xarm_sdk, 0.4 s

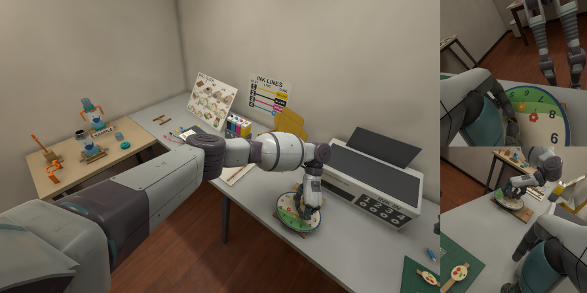R 654 -558 138, -11 4 -99, 18 98 2, 27, tips 22 25 153, 22 90 155, 9 54 93. L 626 -122 38, -5 9 -99, 90 43 -1, 3, tips 25 -41 133, 27 -73 135, 9 -55 78. Base. Camera 151 33 718, 69 29 -66, 39 -92 0
right.set_servo_cartesian([654.3, -557.8, 137.9, 179.1, -6.7, 169.9])
right.set_gripper_position(192)
right.move_thumb(21.6, 25.0, 153.4)
right.move_index(21.8, 90.4, 154.8)
right.move_middle(9.0, 54.0, 92.7)
left.set_servo_cartesian([626.0, -121.8, 37.7, -179.7, -6.1, 115.4])
left.set_gripper_position(21)
left.move_thumb(25.0, -40.7, 132.9)
left.move_index(27.1, -72.8, 135.4)
left.move_middle(9.0, -55.4, 78.2)
base.move(0.0, 0.0, 0.0)

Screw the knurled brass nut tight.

right.set_servo_cartesian([653.8, -557.9, 137.1, 179.1, -6.7, 169.9])
right.set_gripper_position(193)
right.move_thumb(21.7, 24.9, 153.4)
right.move_index(21.7, 90.2, 154.8)
right.move_middle(8.9, 54.0, 92.8)
left.set_servo_cartesian([623.3, -121.0, 38.5, -179.5, -7.0, 73.9])
left.set_gripper_position(0)
left.move_thumb(24.5, -46.5, 130.6)
left.move_index(28.2, -66.8, 132.3)
left.move_middle(9.0, -55.1, 78.9)
base.move(-0.1, -0.1, 0.0)
